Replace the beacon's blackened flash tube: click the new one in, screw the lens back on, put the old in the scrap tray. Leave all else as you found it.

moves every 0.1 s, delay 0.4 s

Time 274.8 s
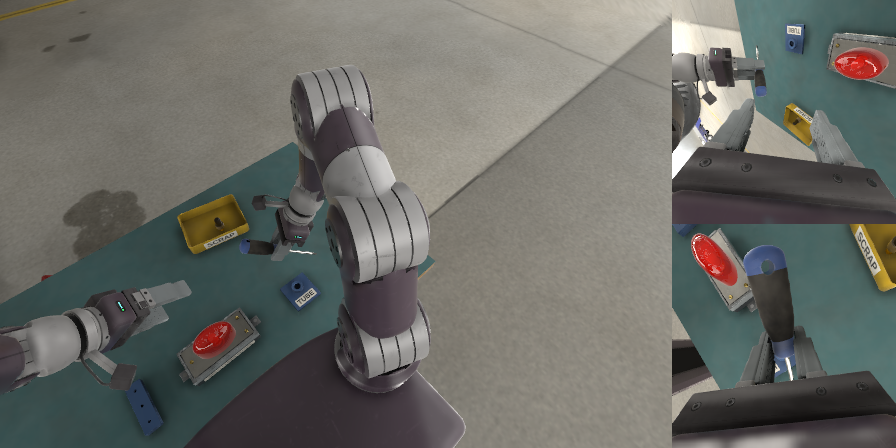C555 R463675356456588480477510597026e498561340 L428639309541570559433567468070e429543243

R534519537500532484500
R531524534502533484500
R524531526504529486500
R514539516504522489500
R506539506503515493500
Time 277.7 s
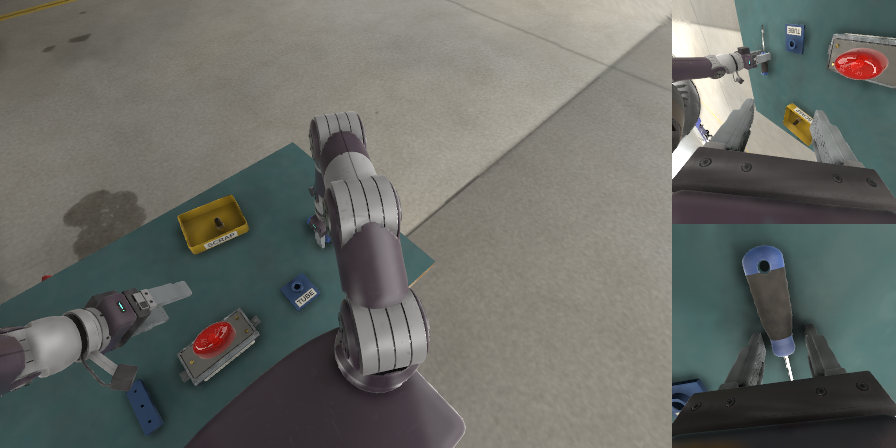C555 R493714389499600502577500564049e500592361 L428639309541570559433566468070e427542245

R500484499
R500476499500500501500
R500472498500500502540
R502470498501500507540
R503469498501500513530
R505469498502500517500
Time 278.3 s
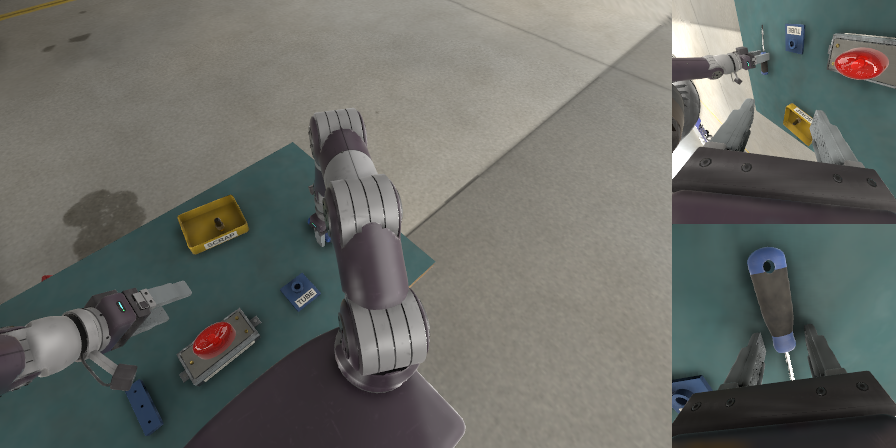C555 R493711388499600502577500564049e500589360 L428639309541570559433566467070e427541244

R507469498502500518500
R507472498502500519500
R506476498503500519500e528492493 Le500501500
R504482499503500517500
R502487499502500514500
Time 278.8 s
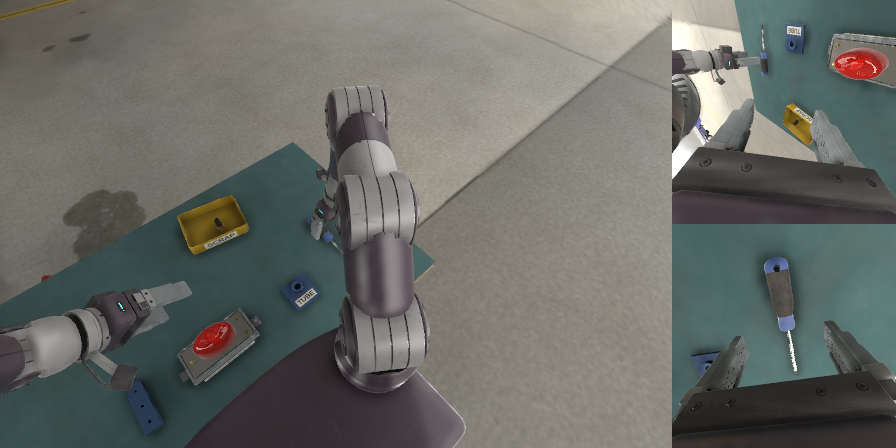C555 R494695388481598504576512564094e508576355 L428639309541570559433567468070e427541244

R501493499501500508500
R500497499
hold
hold
hold
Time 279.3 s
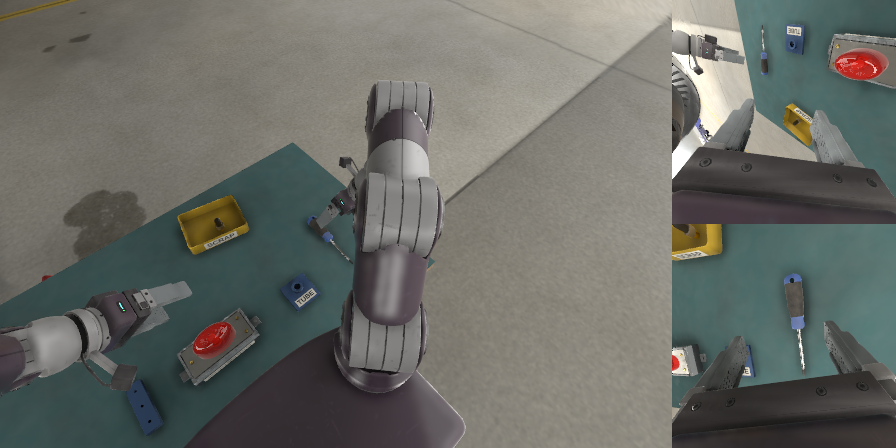C555 R497684388451587509569532565094e522572350 L427639309541570559433567467070e427542245

hold
hold
hold
hold
hold
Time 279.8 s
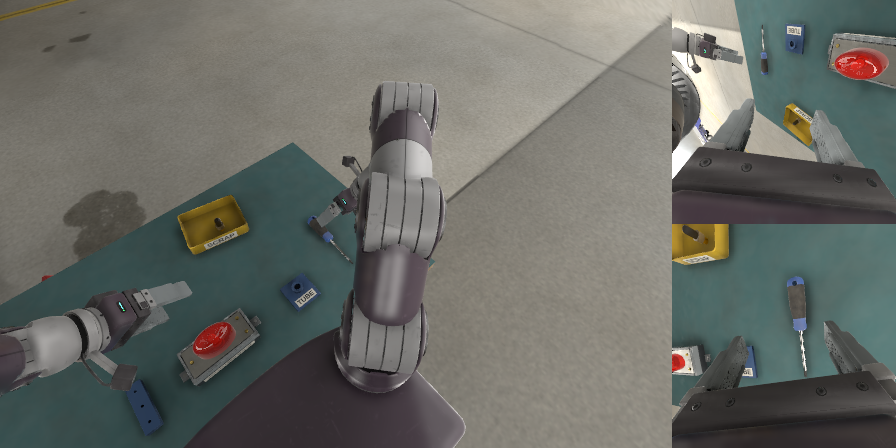C555 R497683388449586509568534565094e523572350 L428639309541570559433566467070e427542244

hold
hold
hold
hold
hold
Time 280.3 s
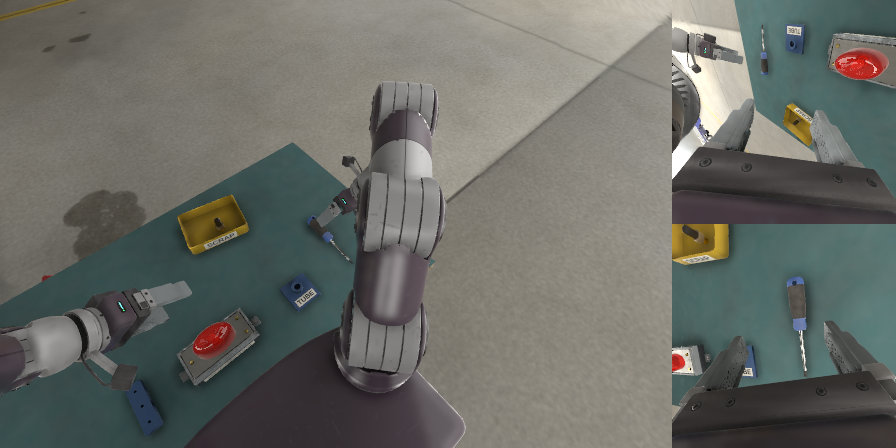C555 R497683388449586509568534565094e523572350 L427639309541570559433566467070e427542244

done
